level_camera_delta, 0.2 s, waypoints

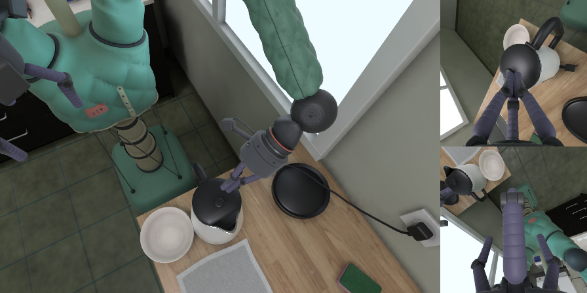R -258 311 197, 0 100 0, -88 0 -47, 102. L 19 548 177, -59 74 -31, -1 38 92, 2. Camera 802, 0 89 45, 100 -1 0

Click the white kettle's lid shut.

R500500500 L510524483500500500498
